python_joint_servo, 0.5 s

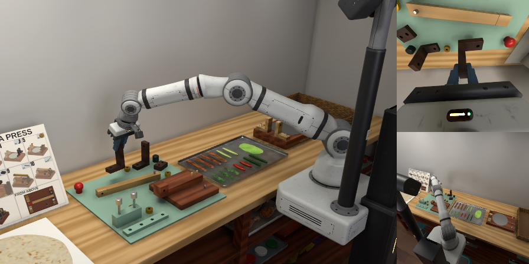R joints -43 61 45 -19 56 48, 691 498 152, 40 1 -91, -4 100 -1, 18. Torso joints 560. Base. Camera -616 1355 890, 66 -64 -40, -69 -73 4
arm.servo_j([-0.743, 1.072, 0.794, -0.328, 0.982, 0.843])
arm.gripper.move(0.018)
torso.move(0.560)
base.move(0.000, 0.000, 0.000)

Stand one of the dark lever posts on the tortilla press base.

arm.servo_j([-0.567, 0.866, 1.046, -0.214, 1.040, 0.748])
arm.gripper.move(0.000)
